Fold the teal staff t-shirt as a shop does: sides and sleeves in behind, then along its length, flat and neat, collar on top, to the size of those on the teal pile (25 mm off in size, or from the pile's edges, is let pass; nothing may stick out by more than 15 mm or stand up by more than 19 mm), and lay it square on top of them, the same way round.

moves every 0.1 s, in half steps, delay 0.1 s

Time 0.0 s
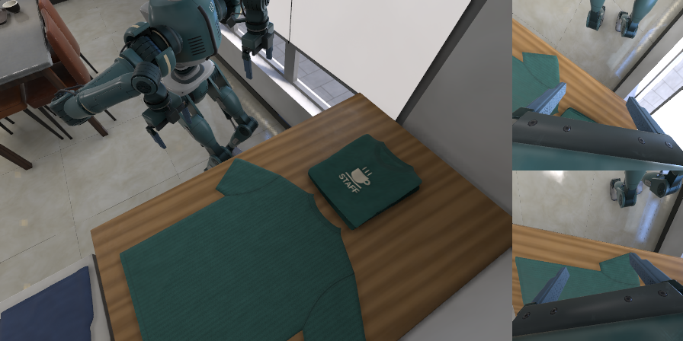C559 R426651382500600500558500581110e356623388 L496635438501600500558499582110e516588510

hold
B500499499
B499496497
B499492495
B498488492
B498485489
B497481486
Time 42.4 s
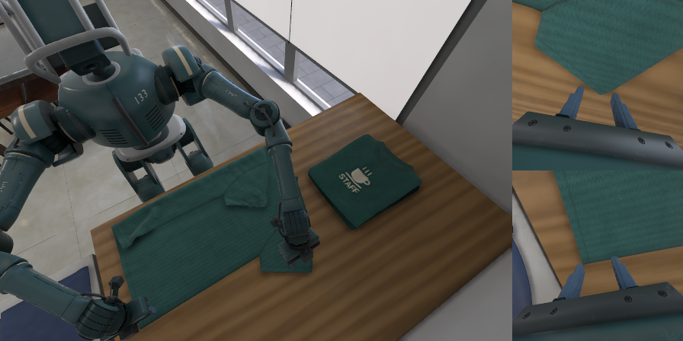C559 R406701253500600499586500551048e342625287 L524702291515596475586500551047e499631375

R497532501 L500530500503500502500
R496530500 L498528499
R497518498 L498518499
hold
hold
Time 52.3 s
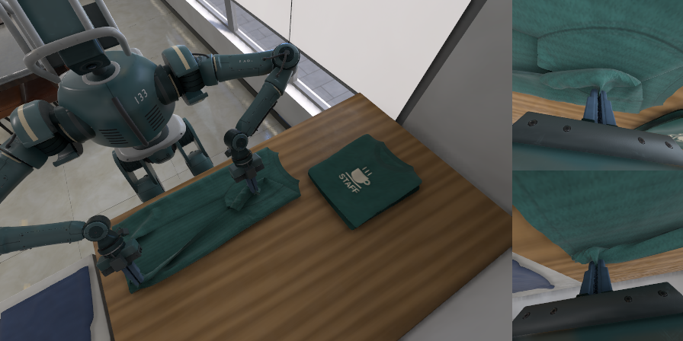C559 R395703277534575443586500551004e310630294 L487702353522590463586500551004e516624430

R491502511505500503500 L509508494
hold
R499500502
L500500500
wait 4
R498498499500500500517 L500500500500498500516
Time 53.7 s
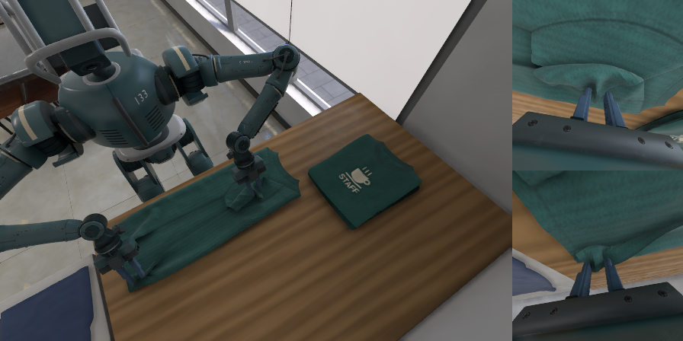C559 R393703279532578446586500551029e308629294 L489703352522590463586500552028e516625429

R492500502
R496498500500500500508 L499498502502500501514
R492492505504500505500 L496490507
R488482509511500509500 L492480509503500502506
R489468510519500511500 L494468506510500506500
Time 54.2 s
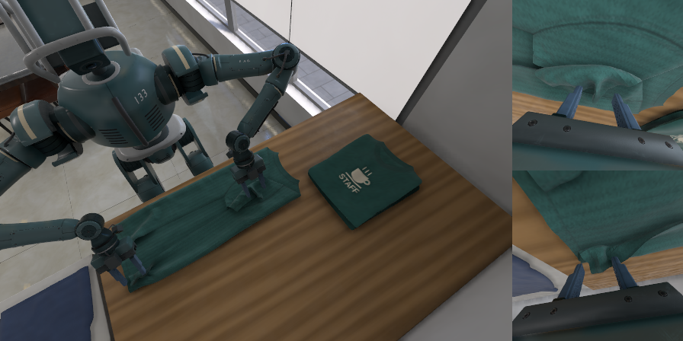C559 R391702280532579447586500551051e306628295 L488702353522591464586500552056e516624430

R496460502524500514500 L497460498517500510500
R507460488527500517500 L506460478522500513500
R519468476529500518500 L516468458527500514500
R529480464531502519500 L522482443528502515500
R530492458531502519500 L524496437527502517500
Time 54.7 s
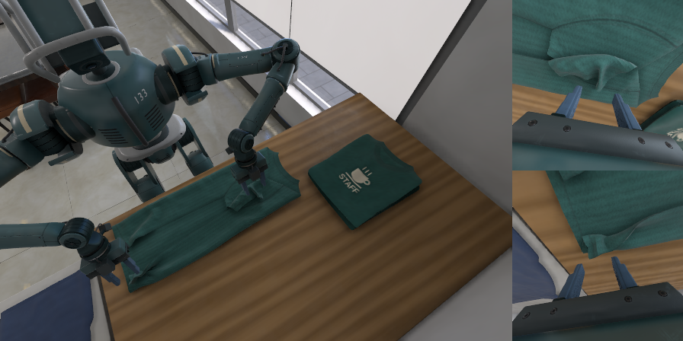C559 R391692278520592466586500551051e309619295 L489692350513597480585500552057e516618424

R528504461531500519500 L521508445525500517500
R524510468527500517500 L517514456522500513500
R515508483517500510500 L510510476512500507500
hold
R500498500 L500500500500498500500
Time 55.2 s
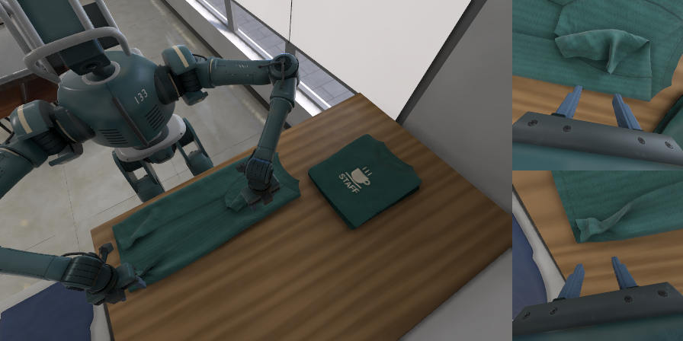C559 R398693269506599490586500551051e324617290 L494694337500600500586500551057e514617406

hold
L500500500500500500500
R500504500500500500491 L500502500500500500503
R497518501503500502500 L498516496
R495534497507500504486 L494532494e497504486
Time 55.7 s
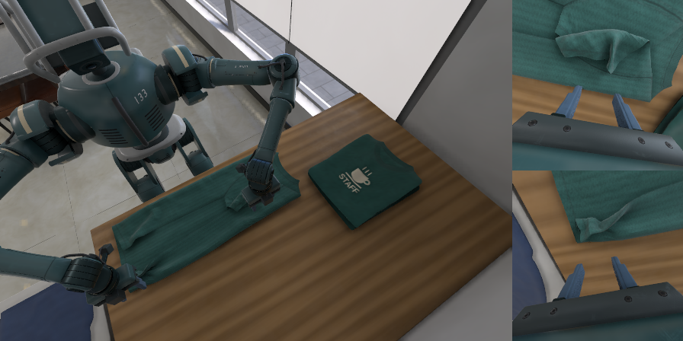C559 R398692269506599491586500551051e324617290 L494694337500600500586500551057e514617406

R495540497509500505500 L492540493498502499500
R494540499509500505500 L492540493
R493540503509500505500e514512497 L491540499
R491536506507500504500 L490536505
R492522505 L494522506
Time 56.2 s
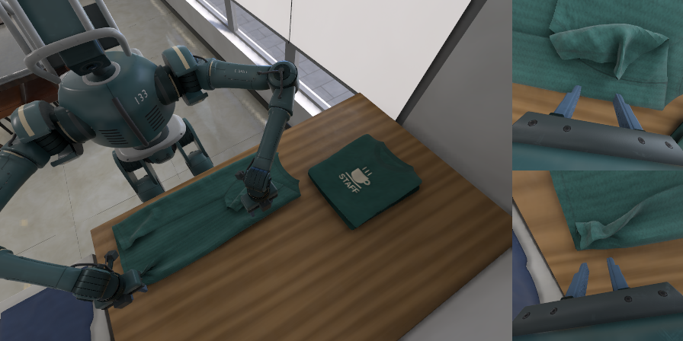C559 R397703269501600498586500551035e328622288 L492704336500600500586500551060e513620402

R498508503502500501497
R500500500500500500500 L500500500
hold
hold
hold
R495500509 L493502512
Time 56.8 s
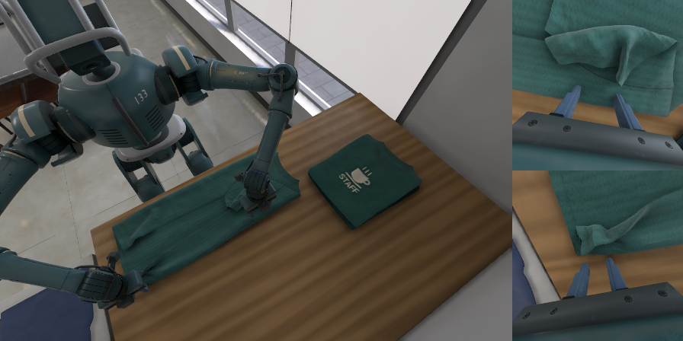C559 R396705270500600500586500551032e328623288 L491706336500600500586500551060e513621401

R490502517 L485502526
R488502521 L481502531
R488502521 L482504529502500501500
R488504521 L482504529
R488504521 L483504532
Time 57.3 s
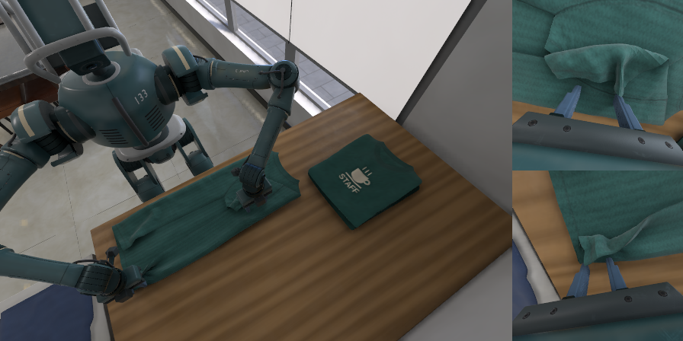C559 R394706274500600499586500551032e325622289 L488707342500600500586500551060e514621405

R488504521 L482502529
R486502520 L482500529
R486502520502500501500 L482500529
R488502521 L482502529
R489504519 L483502532
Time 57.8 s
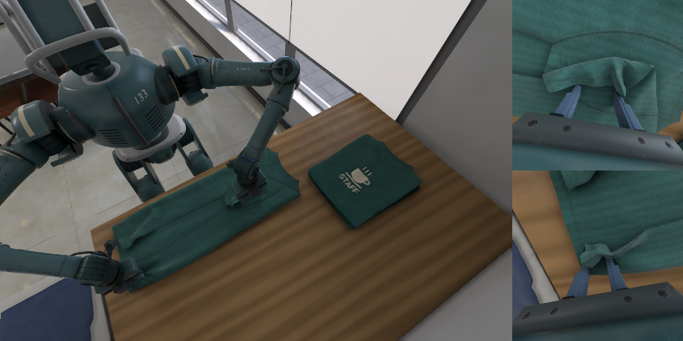C559 R390707279500600500586500551032e321623290 L483707350500600500586500551060e515622410

R487504518 L484502530
R486502520 L482500529e502496515
R486502520 L482500529e502494515
R486502520 L482500529
R485502521 L482502529
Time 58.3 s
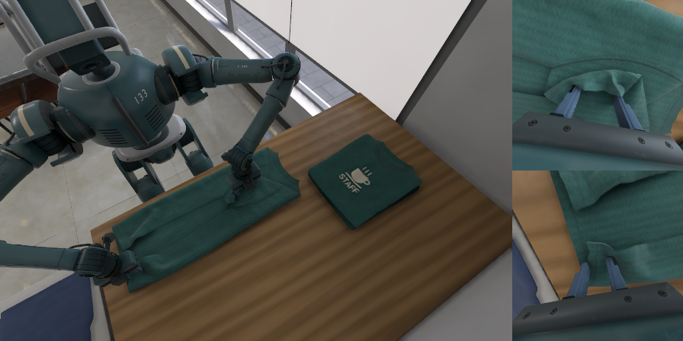C559 R386707284500600500586500551032e318623291 L478708358500600500586500551060e516621415

R485500521 L481500531
R483500520e482494506 L483500532
R483500520e482492506 L483500532
R485500521 L482500529
R483500520 L482500529503498502500
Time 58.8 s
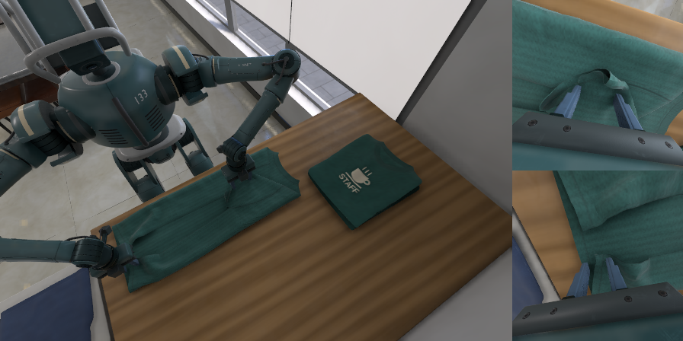C559 R382708290500600500586500551032e313622292 L473708366500600500586500551060e516622420

R481498524 L481500531505498503500
R481498524 L480500533507500504500
R482496522 L482498529507500504500e501516517
R486488520502500501500 L487490522509500505500
R488478516503500502500 L490480517510500506500
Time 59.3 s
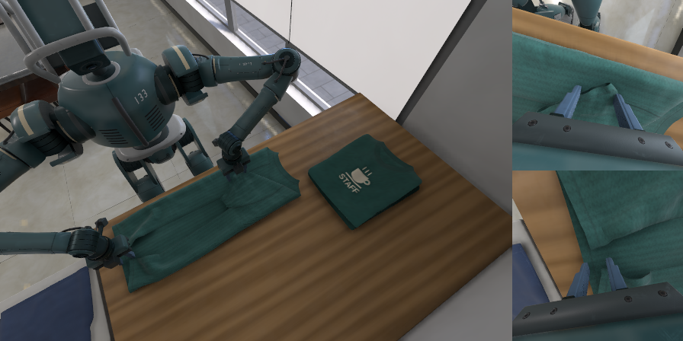C559 R377707296500600500586500551032e308622294 L468708375497600505586500551060e516624424

R493472512503500502500 L494474510510502506500
R494468510503500502500 L495472509510500506500
R494466510505500503500 L498472508512500507500
R494470510 L498474508512500507500
R496482507 L498484503
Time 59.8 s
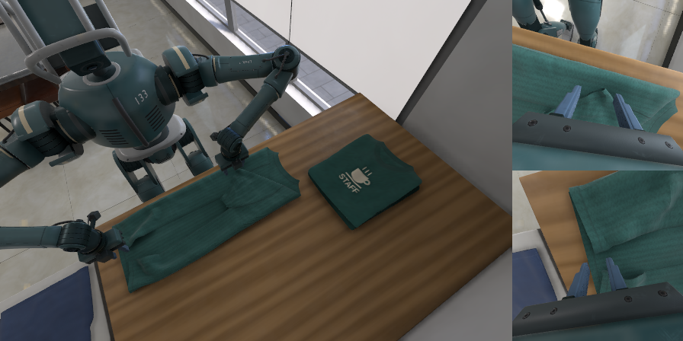C559 R375700300498600503586500551032e305620296 L466701378491599514586500551060e516623425

R499494502502500501500 L499494502
hold
hold
B500500499
B498501492
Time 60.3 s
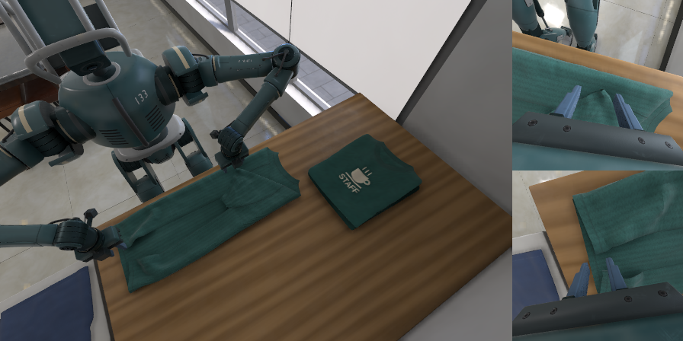C559 R374697300497600504586500551032e304620297 L466699379489598517586500551060e516622425

B495503479
B492506463
B490508449
B487510438
B486511432
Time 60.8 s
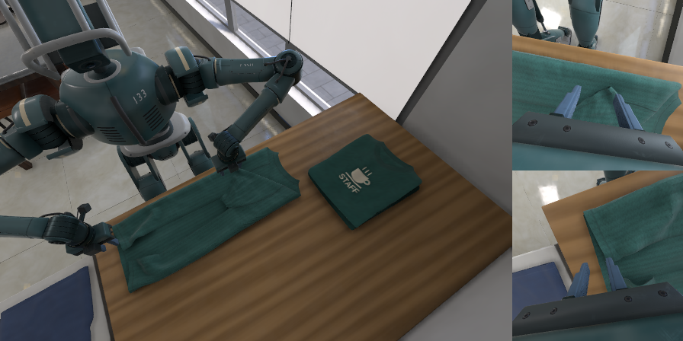C559 R364697306497600505591500542032e294620309 L463699374491598518591500542060e518622415

B485512429
B485511429
B486511432
B488510440
B490508450
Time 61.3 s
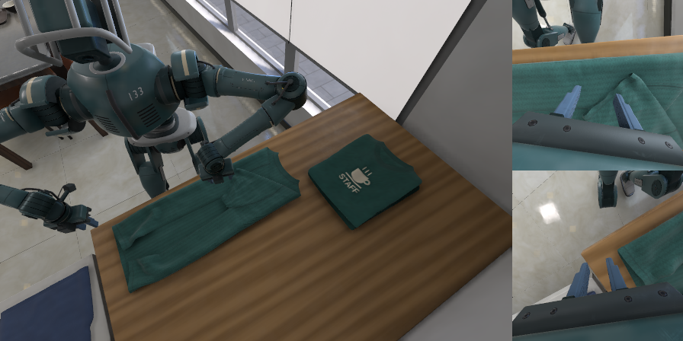C559 R341697324499600505598500518032e274620345 L454699364496598520598500518060e518622390

B493505464
B496503479
hold
R502500498500500500500
hold
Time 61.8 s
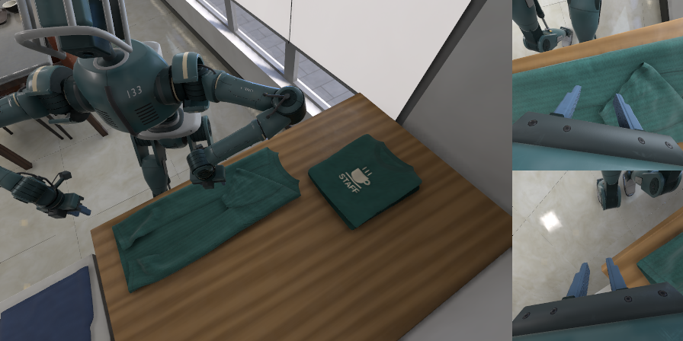C559 R332697334499600505600500506032e268620363 L450699360499598520600500506060e516622378

R500500500
hold
hold
R510498497500490500500 L476496472498492500500
R521494491498482500503 L453490445494482498497
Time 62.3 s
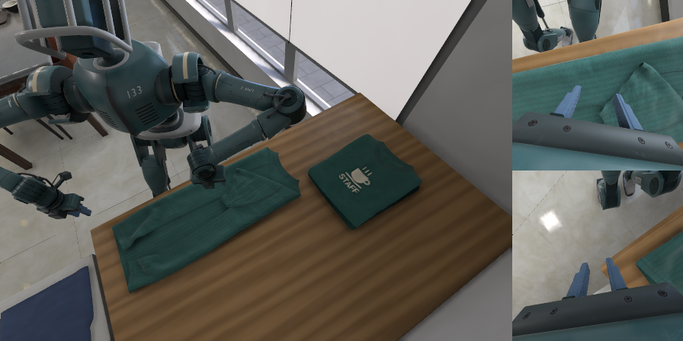C559 R333697333500600505600500506032e268620362 L450699360498598520600500506060e516622379

R525494490498480500500 L444488432494478498500
R525494492500478500500 L444488432494478500497
R527494492500478498500 L444488434492478499500
R527494492498478498500 L444488434492478497500
R525494492498478500500 L446488434494478498500e445484448
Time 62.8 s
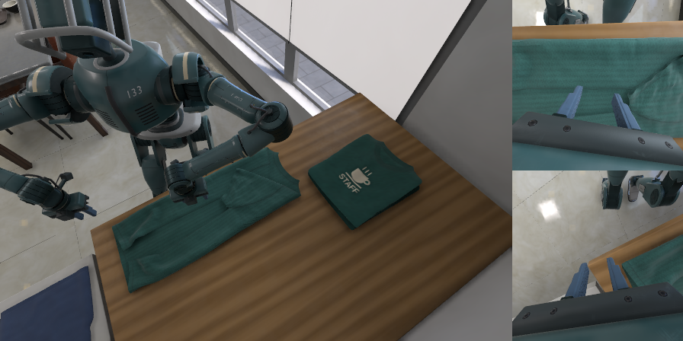C559 R340696331499600504596500527035e273618356 L435696342497599513596499527054e504620362

R525494490498478500500 L446488434494480500497
R525494490498480500500 L446488432492478499500
R525494492498480498503 L444488432492478499500
R525494492500480498500 L444490432492480497500
R525496492500482500500 L448494435494484498496
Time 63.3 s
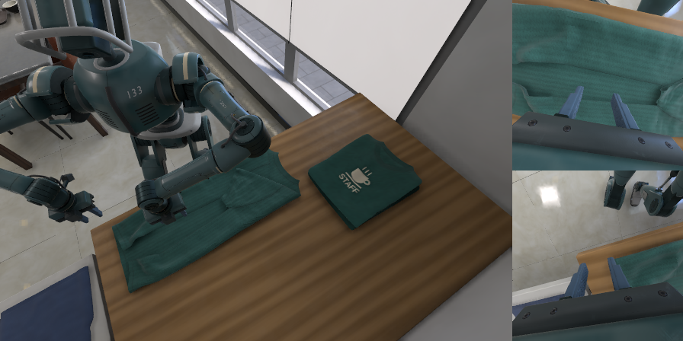C559 R346694328499600502590500544038e278617351 L421693325497600507590500544051e489617349

R525500492498488500500 L448500433496490500500
R522504493e521492483 L450506431496496500500
R522506493e521492483 L450510431
R522506493e521498483 L450510431496500500496
R522506493e517504485 L450512431
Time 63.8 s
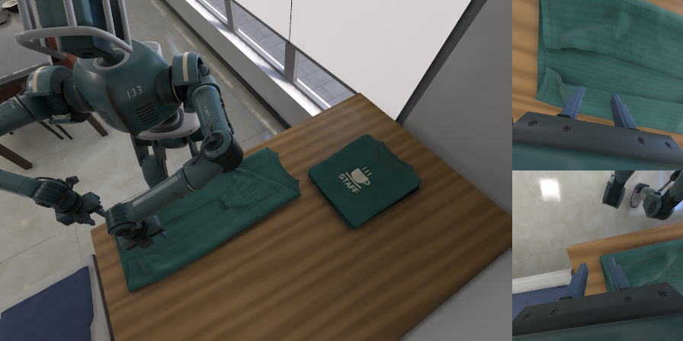C559 R353694326499600501586500551038e284616346 L406693305498600504586500551044e472619340

R522504493498500498503 L450510429496500498500
R522506493 L450512431
R522506493 L450512431496502500497
R522504493 L454512431
R520504495 L458510435498500498500
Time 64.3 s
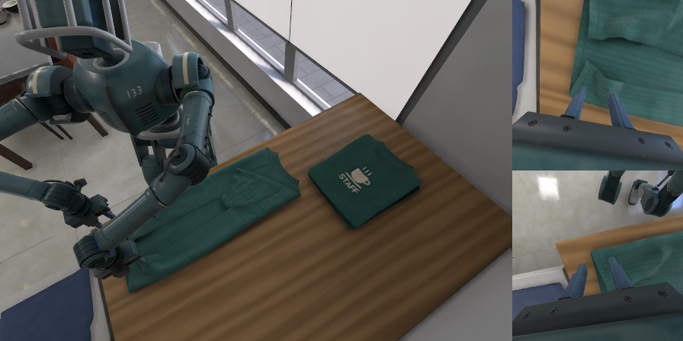C559 R359696324500600501586500551041e289617342 L393696286499600501586500551040e450626336

R512504497 L471506458498500498500
hold
hold
hold
hold
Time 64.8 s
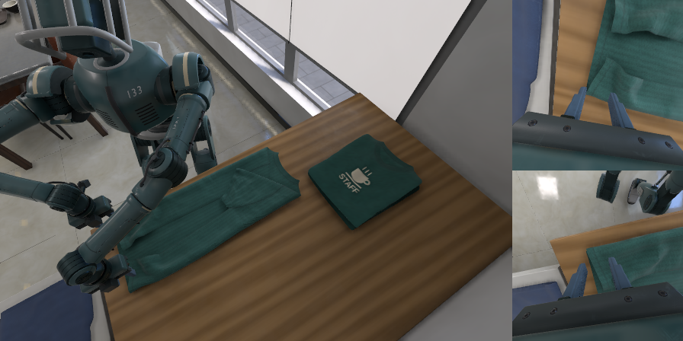C559 R361696324500600501586500551041e292618340 L388697279500600501586500551040e434630337

hold
R502510502498500500500 L497508514498500500486
R502520504 L494514530498500500473
R502524506 L494516538
R502522504 L494516538500500502481
R502524502 L494520534
